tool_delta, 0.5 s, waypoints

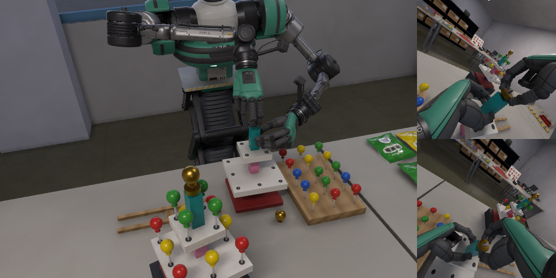R 99 474 789, 1 100 0, 1 0 -100, 21, tips 15 28 124, 24 65 125, 6 63 124, -10 42 58, -22 41 53. L 113 536 789, -96 21 -16, -16 -1 99, 21, tips 14 -28 124, 23 -63 126, 6 -64 125, -10 -43 56, -22 -42 51. Base. Camera 754, -3 56 83, 100 6 0

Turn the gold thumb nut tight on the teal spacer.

R500501500499499621485t503518495i499493498m499496499r500501498l500501499 L499500500500500500485t501479494i498515495m499509496r500501500l501501501 B500500500
